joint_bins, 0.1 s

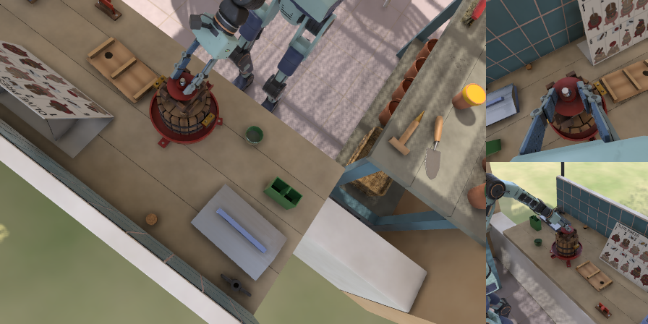R joints 6 26 19 111 99 -19 90, 658 46 268, 66 -10 -75, -15 -99 0, 46. Torso joints 394. Base. Camera 944 368 1019, -29 -6 -96, -67 73 16

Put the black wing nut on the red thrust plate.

128 126 129 129 130 128 127 86 128 128 128 128
